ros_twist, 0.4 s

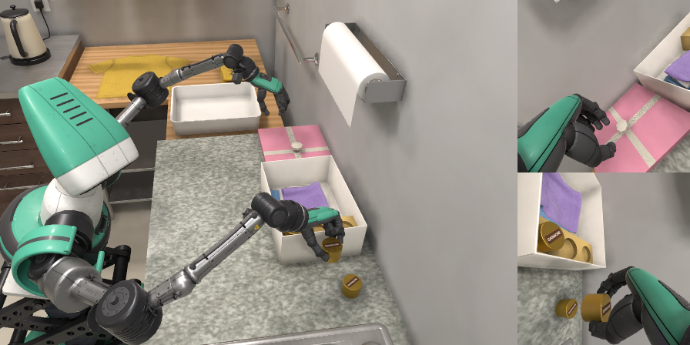R 754 -273 153, 47 -33 -82, 66 75 8, 41, tips 15 16 125, 24 71 126, 6 72 125, -11 42 56, -22 42 51. L 706 279 185, 13 -3 -99, -97 20 -13, 29, tips 15 -25 124, 21 -68 126, 4 -69 126, -13 -69 121, -28 -71 109. Base. Camera 504 -867 890, 10 76 -64, 99 -13 0

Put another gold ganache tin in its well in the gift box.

right_twist: {linear: {x: 0.064, y: 0.141, z: 0.018}, angular: {x: -0.01, y: 0.01, z: 0.13}}
right_gripper: {position: 0.027}
right_thumb: {thumb_x: 0.000, thumb_y: 0.000, thumb_z: 0.000}
right_index: {index_x: 0.000, index_y: 0.000, index_z: 0.000}
right_middle: {middle_x: 0.000, middle_y: 0.000, middle_z: 0.000}
right_ring: {ring_x: 0.000, ring_y: 0.000, ring_z: 0.000}
right_little: {little_x: 0.000, little_y: 0.000, little_z: 0.000}
left_twist: {linear: {x: 0.000, y: 0.000, z: 0.000}, angular: {x: 0.00, y: 0.00, z: 0.00}}
left_gripper: {position: 0.028}
left_thumb: {thumb_x: 0.000, thumb_y: 0.000, thumb_z: 0.000}
left_index: {index_x: 0.000, index_y: 0.000, index_z: 0.000}
left_middle: {middle_x: 0.000, middle_y: 0.000, middle_z: 0.000}
left_ring: {ring_x: 0.000, ring_y: 0.000, ring_z: 0.000}
left_little: {little_x: 0.000, little_y: 0.000, little_z: 0.000}
cmd_vel: {linear: {x: 0.000, y: 0.000}, angular: {z: 0.000}}
